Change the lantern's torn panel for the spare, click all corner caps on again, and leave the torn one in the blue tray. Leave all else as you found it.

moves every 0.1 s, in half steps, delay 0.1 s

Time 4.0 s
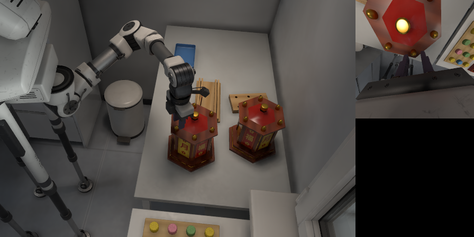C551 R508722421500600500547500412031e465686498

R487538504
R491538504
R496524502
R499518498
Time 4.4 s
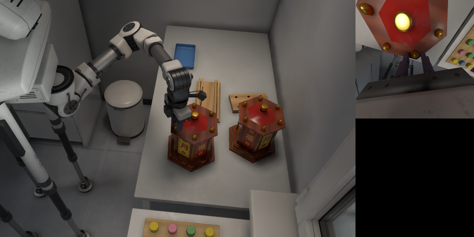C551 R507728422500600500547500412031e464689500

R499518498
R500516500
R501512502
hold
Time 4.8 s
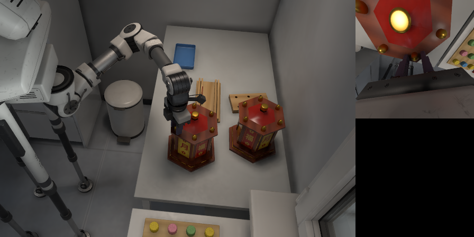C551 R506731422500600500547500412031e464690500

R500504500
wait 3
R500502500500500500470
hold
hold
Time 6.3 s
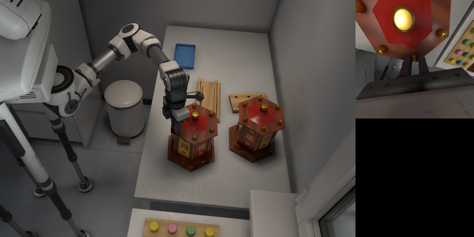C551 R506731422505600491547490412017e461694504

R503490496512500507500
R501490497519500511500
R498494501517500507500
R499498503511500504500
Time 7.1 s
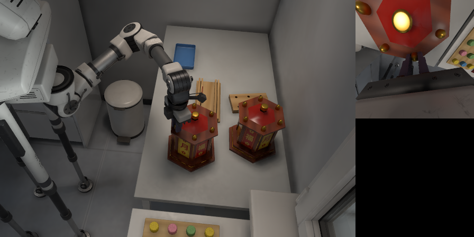C551 R507729422500600500547500412017e464689500

R498466505
R492458526500502500500
R487462551500506500500
R482478578500508500500e445502551
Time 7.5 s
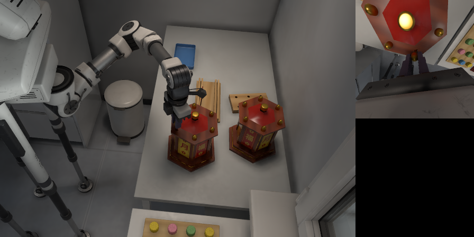C551 R506724424500600500547500412017e463687500

R477496595500510500500e420490561
R474512603500510500500e413502564
R473522604501510502500e416518560
R475534601501510502500e412510551
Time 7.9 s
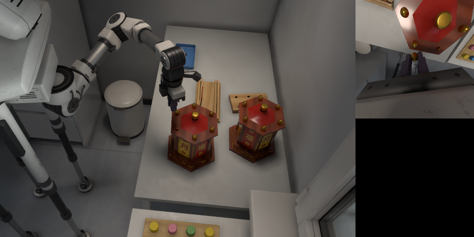C551 R501722442501600500541499409017e448687512

R475542596500510500500e413512544
R476552589502510499500
R478562584502510499500e425530534
R481574576500510500500e426520527
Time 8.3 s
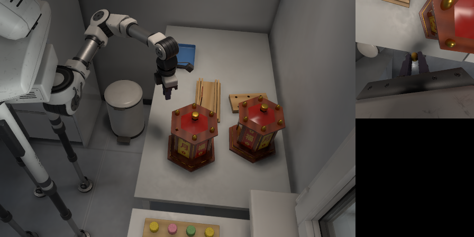C551 R496731463500600500534500406017e430692522

R482580569500510500500e437528521
R486588558500510500500
R488594548500510500500
R491600536502510499500
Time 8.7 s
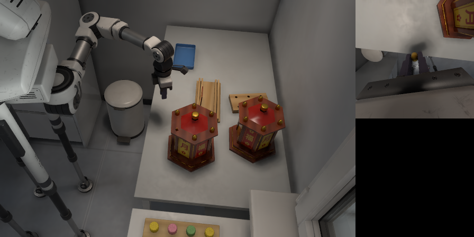C551 R492747478500600500527500404017e417699527

R494602525502510499500
R498592514500508500500
R499576507
R498552501500502500500
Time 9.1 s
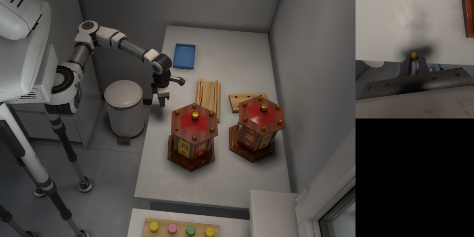C551 R491766483500600500521500402017e413710529

R499534498
R500522500
R500514500500500500513
hold
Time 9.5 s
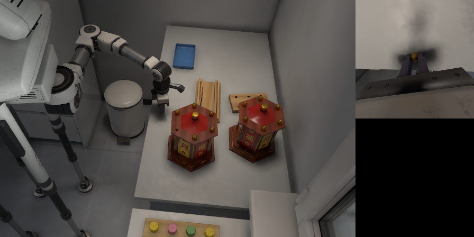C551 R490777484500600500519500402017e413714529

hold
hold
hold
hold
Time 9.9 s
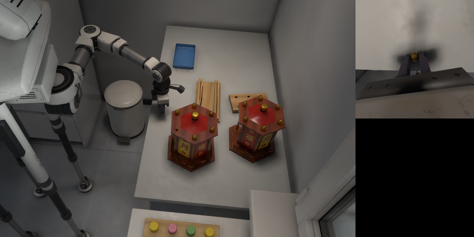C551 R490777483500600500519500402029e413715529

hold
hold
R500476504
R500448504502498499500
R502424499502490499500
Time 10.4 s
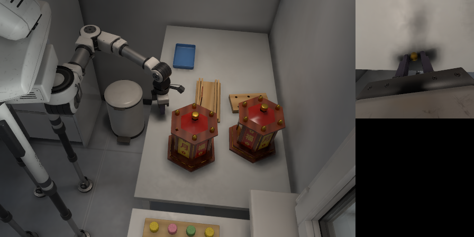C551 R490776484500600500519500402030e413714529

R502414495500482500500
R506402486498476501500
R509396478498472501500
R517396465500472500500
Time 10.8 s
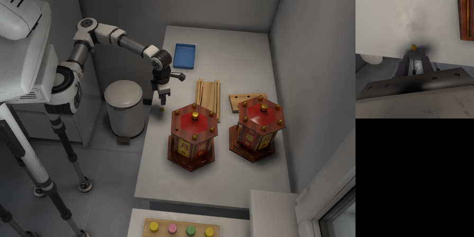C551 R491758483500600500530500405030e413704529

R521402456501472502500
R524410444501472502500
R529416435500470500500
R533424426500472500500
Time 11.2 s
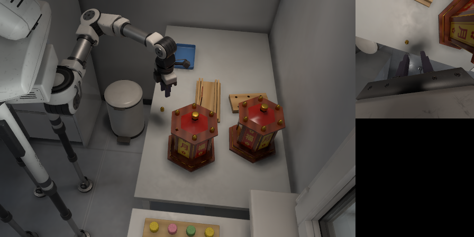C551 R495739475500600500547500412030e422691524

R536434418498472501500
R540446412498472501500
R541452409500472500500e577464447
R543460406500472500500e585482446
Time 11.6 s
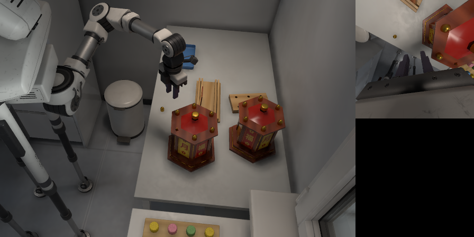C551 R503723457500600500566500425030e436679515

R544470403500472500500e584488440
R545480400500472500500e587500436
R544488399500472500500e582500430
R546500398499472498500
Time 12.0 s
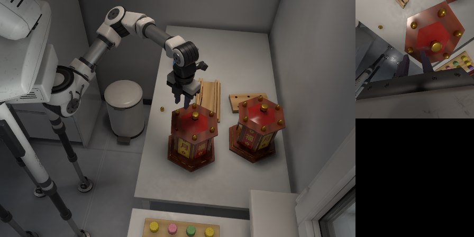C551 R512716436499600500580501440030e454676502

R544510401499472498500e569506427
R534524419499480498500e563528443
R526540443500490500500e547532460
R515540471
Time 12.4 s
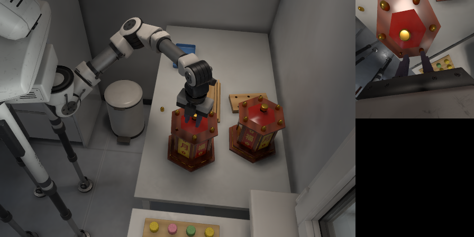C551 R520716418500600500589500455030e469678487

R504530489
R500516500
hold
hold
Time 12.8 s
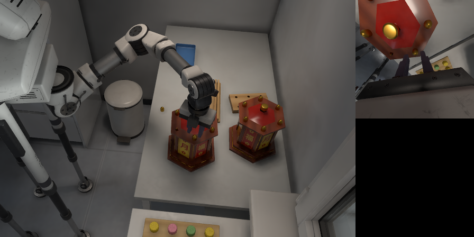C551 R523723412500600501590500457030e472681485

hold
R499514498
R498528496
R499532498
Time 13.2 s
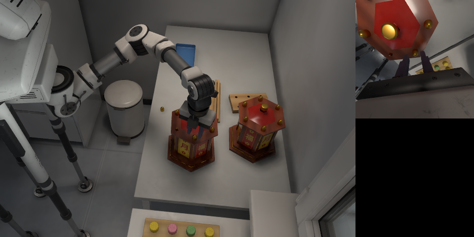C551 R522726412500600500590500457030e472682485

R500528500
R500524500
R500518500
hold
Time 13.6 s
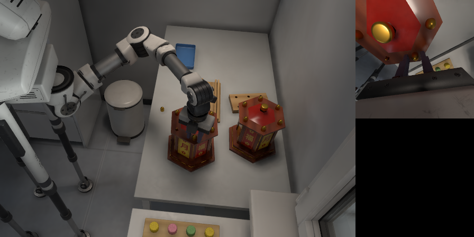C551 R522731412500600500590500457030e473684486

hold
R500504500500500500470
hold
hold
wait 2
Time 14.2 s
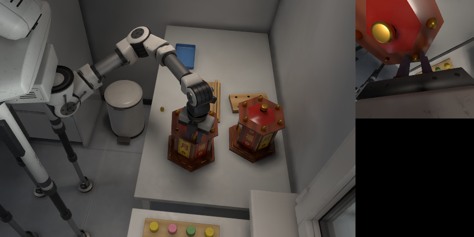C551 R522731412500600500590500457020e473685486

hold
hold
hold
R500502500496500491500
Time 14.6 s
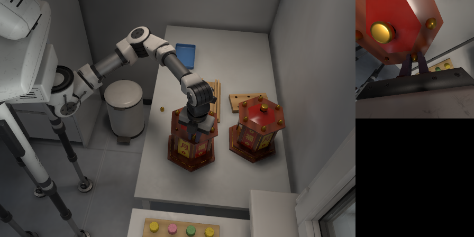C551 R522731412500600500590500457017e473685486

R500500500492500484500
R500500500488500479500
R500500500490500483500
R502496499499500498500
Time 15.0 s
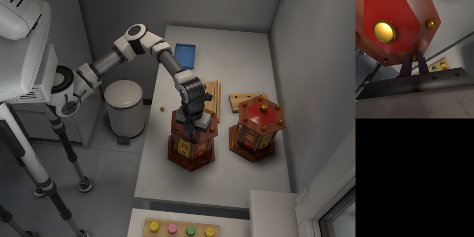C551 R522731412511599495590488458017e470685491

R504492498507500514500
R504490498510500520500
R498494501508500516500
R499498503506500508500
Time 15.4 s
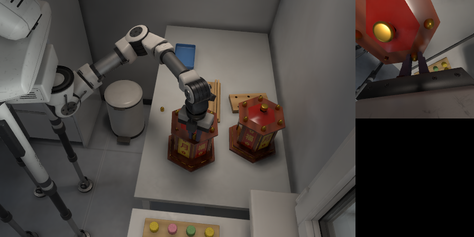C551 R523730412504600498590495458017e472684488

R500500500
R500500500
hold
hold
hold
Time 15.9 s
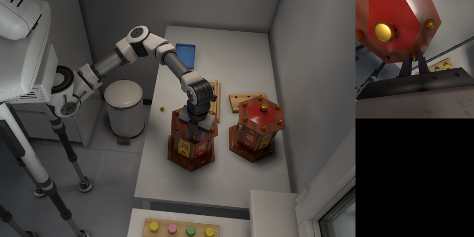C551 R523729412500600500591500457017e473684486

R500482500
R499462503498502501500
R497436508500510500500
R493424523500518500500
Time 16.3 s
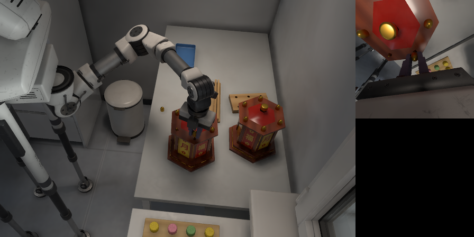C551 R523726412500600500590500457017e472682486

R483432553500524500500
R473456582500526500500
R467490598500528500500
R465520603501528502500
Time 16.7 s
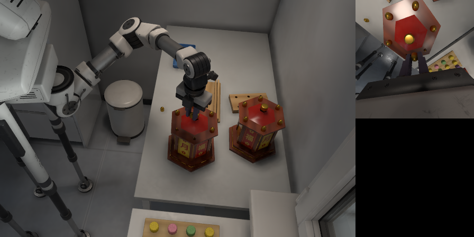C551 R518712425501600499581499441017e466679492

R466542601501528502500
R467552598500528500500e438546574
R469560593502528499500e426524567
R469566588502528499500e424524559
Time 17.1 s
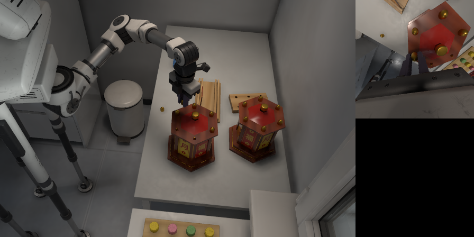C551 R511721446500600499567499426017e454687508

R470570585500528500500e428534553
R471574583500528500500e426524545
R474578579500528500500e430526538
R474582575500530500500
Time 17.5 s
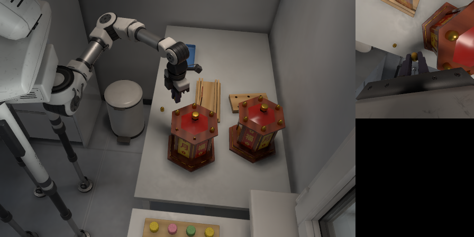C551 R505737464500600500550500414017e438693519

R477588571500530500500
R478590566502528499500
R479594559502528499500
R482598551500526500500
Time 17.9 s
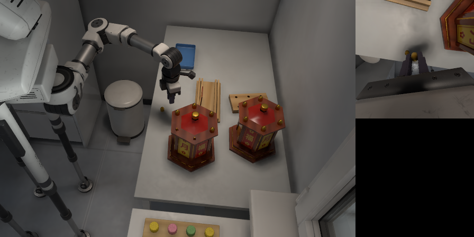C551 R500755478500600500531500405017e425704526

R488592535500520500500
R493578519500510500500
R497556508502504499500
R499538503
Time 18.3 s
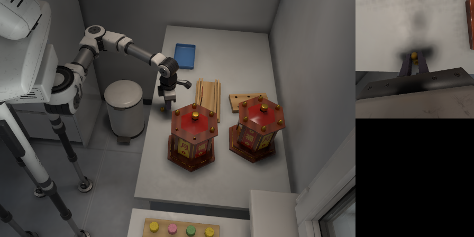C551 R497773485500600500520500402017e418714529

R500522500
R500512500500500500513
hold
R500504500
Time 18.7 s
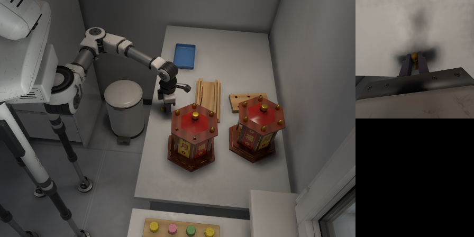C551 R497777485500600500519500402017e418717529

hold
hold
hold
R500476504
R500448504
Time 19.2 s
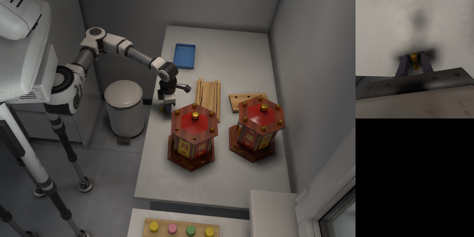C551 R497777485500600500519500402030e418717528

R502422499500502500500
R505412496500506500500
R508404489500508500500
R511398481500510500500
